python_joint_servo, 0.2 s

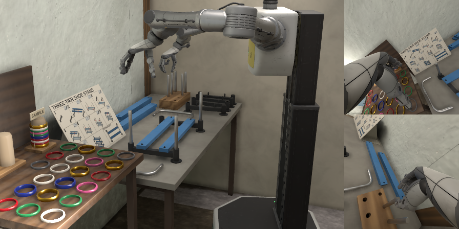R joints 21 87 -36 76 116 -43 -41, 554 -683 229, 0 1 -100, 93 37 0, 32, tips 15 26 134, 25 74 135, 7 75 135, -11 43 71. L joints 72 90 -67 109 -97 50 -151, 595 320 435, 7 -2 -100, -97 25 -7, 104, tips 9 10 133, 25 -112 135, 6 -113 135, -11 -113 131. Torso joints 742. Base. Camera 356 2009 809, 6 -95 -31, -100 -7 0
right.servo_j([0.371, 1.510, -0.626, 1.331, 2.028, -0.755, -0.716])
right.gripper.move(0.032)
right.move_thumb(0.015, 0.026, 0.134)
right.move_index(0.025, 0.074, 0.135)
right.move_middle(0.007, 0.075, 0.135)
right.move_ring(-0.011, 0.043, 0.071)
left.servo_j([1.262, 1.571, -1.165, 1.909, -1.698, 0.872, -2.640])
left.gripper.move(0.104)
left.move_thumb(0.009, 0.010, 0.133)
left.move_index(0.025, -0.112, 0.135)
left.move_middle(0.006, -0.113, 0.135)
left.move_ring(-0.011, -0.113, 0.131)
torso.move(0.742)
base.move(0.000, 0.000, 0.000)

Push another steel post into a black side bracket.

right.servo_j([0.378, 1.497, -0.630, 1.301, 2.011, -0.752, -0.707])
